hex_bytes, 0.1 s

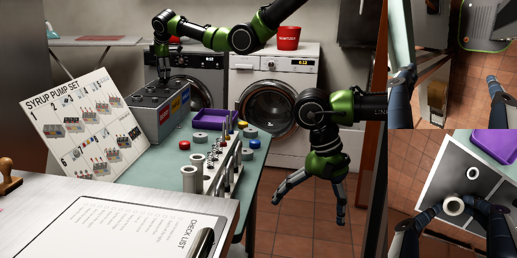R -130 382 1640, 0 100 -2, 32 -2 -95, 36, tips 0 -26 144, 12 27 146, -12 27 146. L 254 494 821, -24 97 6, 93 25 -26, 126, tips 0 75 145, 12 -74 147, -12 -74 147. Base. Camera 1340, 0 34 94, 100 1 0

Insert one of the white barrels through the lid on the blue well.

8008008008008008009F28007E98028007F27F3800800800800800800800800800000800800800800800800800800800800800800
